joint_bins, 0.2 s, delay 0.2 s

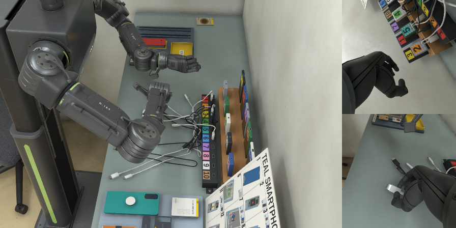R joints 61 19 -101 104 66 -51 31, 296 75 27, -45 -10 -89, 38 88 -29, 4, tips 14 25 91, 15 48 92, 6 37 57, -8 35 51, -18 34 46. L joints 6 52 -53 128 -57 -62 17, 465 223 165, 78 60 -15, -62 77 -17, 13, tips 14 -22 90, 14 -57 91, 5 -36 62, -8 -34 56, -18 -33 50. Torso joints 792. Base. Camera 492 -991 1109, -7 70 -71, 99 11 0

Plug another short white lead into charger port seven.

130 120 124 123 129 120 139 0 128 128 128 128 128 128 128 128 128 128 128 128 128 128 128 128 128 128 128 128 128 128 40 128 128 128 128 128 128 128 128 128 128 128 128 128 128 128 128 128 128 128
